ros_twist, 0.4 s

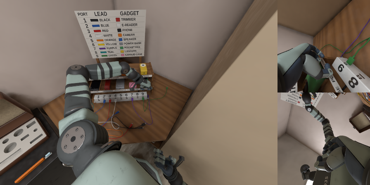R 230 8 1011, 13 1 99, -20 98 1, 14, tips 15 21 91, 14 58 92, 6 36 62, -9 34 55. L 528 331 910, 16 13 -98, -63 77 0, 13, tips 14 -22 91, 14 -57 92, 5 -37 63, -8 -34 56. Base. Head 40 49. Camera 112 51 1464, 50 42 -76, 64 -77 0

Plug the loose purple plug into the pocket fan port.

right_twist: {linear: {x: 0.000, y: 0.000, z: 0.000}, angular: {x: 0.00, y: 0.00, z: 0.00}}
right_gripper: {position: 0.014}
right_thumb: {thumb_x: 0.000, thumb_y: 0.000, thumb_z: 0.000}
right_index: {index_x: 0.000, index_y: 0.000, index_z: 0.000}
right_middle: {middle_x: 0.000, middle_y: 0.000, middle_z: 0.000}
right_ring: {ring_x: 0.000, ring_y: 0.000, ring_z: 0.000}
left_twist: {linear: {x: -0.039, y: -0.042, z: 0.014}, angular: {x: -0.02, y: 0.02, z: 0.04}}
left_gripper: {position: 0.008}
left_thumb: {thumb_x: 0.003, thumb_y: -0.013, thumb_z: -0.004}
left_index: {index_x: 0.003, index_y: 0.009, index_z: -0.005}
left_middle: {middle_x: 0.001, middle_y: 0.000, middle_z: -0.004}
left_ring: {ring_x: 0.000, ring_y: 0.000, ring_z: 0.000}
cmd_vel: {linear: {x: 0.000, y: 0.000}, angular: {z: 0.000}}
head: {pan: 0.00, tilt: 0.00}
